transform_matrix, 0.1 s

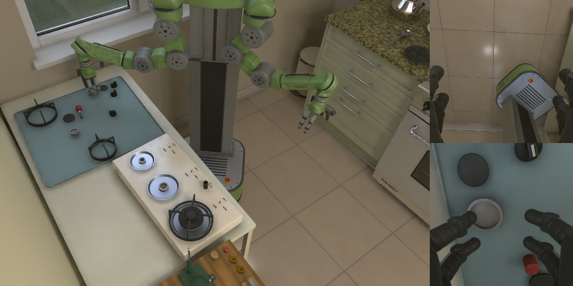R 78 -625 870, 1 1 -100, 77 63 1, 54, tips 18 -35 147, 18 35 147, -18 35 147, -18 -35 147. L 227 515 911, 0 0 -100, 66 -75 0, 126, tips 18 74 147, 18 -74 147, -18 -74 147, -18 74 147. Base. Camera 1580 127 2235, -66 -4 -75, -10 99 3
right matrix: -0.633 0.774 0.010 0.078 0.774 0.633 0.007 -0.625 -0.001 0.013 -1.000 0.870; gripper: 0.054; thumb: 0.018 -0.035 0.147; index: 0.018 0.035 0.147; middle: -0.018 0.035 0.147; ring: -0.018 -0.035 0.147
left matrix: 0.747 0.665 -0.004 0.227 0.665 -0.747 0.002 0.515 -0.002 -0.004 -1.000 0.911; gripper: 0.126; thumb: 0.018 0.074 0.147; index: 0.018 -0.074 0.147; middle: -0.018 -0.074 0.147; ring: -0.018 0.074 0.147
base: 0.000 0.000 0.000

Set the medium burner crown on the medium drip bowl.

right matrix: -0.638 0.770 0.005 0.057 0.770 0.638 -0.001 -0.638 -0.004 0.003 -1.000 0.866; middle: -0.018 0.036 0.147; ring: -0.018 -0.036 0.147
left matrix: 0.747 0.665 -0.005 0.227 0.665 -0.747 0.001 0.515 -0.003 -0.005 -1.000 0.911
